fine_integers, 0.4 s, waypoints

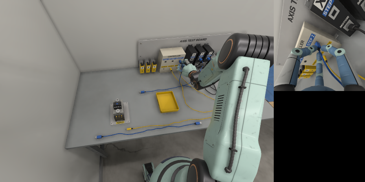R 656 -225 968, 96 1 -28, -28 1 -96, 14, tips 0 -15 146, 12 7 147, -13 8 147. Base. Head -8 54. Camera 43 200 1542, 58 -8 -81, -14 -99 0
65552,-22529,96833,-14059,14087,-10447,1366,0,-1513,14635,1222,685,14684,-1332,763,14659,0,0,0,-1400,9402

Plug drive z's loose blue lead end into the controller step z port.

65555,-22523,96829,-14062,14090,-10442,0,0,-1155,14703,441,265,14698,-700,342,14669,-9,0,-1,-1405,9400
